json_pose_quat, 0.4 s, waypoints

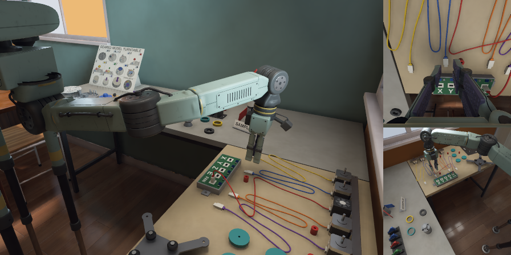R 862 94 83, -6 2 -100, -33 -94 0, 24. Base. Camera 766 -619 502, -14 89 -43, 99 16 1
{"arm": {"position": [0.862, 0.094, 0.083], "rotation": [0.006, -0.985, 0.167, 0.033], "gripper": 0.024}, "base": [0.000, 0.000, 0.000]}

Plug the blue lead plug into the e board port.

{"arm": {"position": [0.868, 0.096, 0.022], "rotation": [0.005, -0.987, 0.156, 0.041]}}
